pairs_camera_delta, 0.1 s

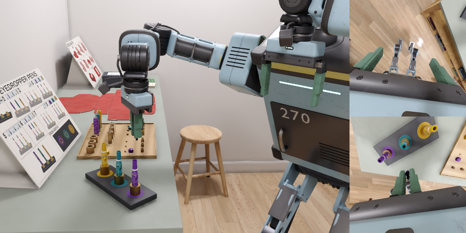R -107 44 981, -2 94 33, -47 -31 83, 10. L 254 -48 783, -2 95 32, -71 -24 66, 110. Base. Camera 526, 2 -95 -32

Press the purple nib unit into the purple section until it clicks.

R: position x=+2 y=+20 z=-49 rotation rx=-0.4 ry=-4.5 rz=-1.5 grip=-10 | L: position x=+0 y=+0 z=+0 | base forward=+0 left=+0 turn_left=+0.0
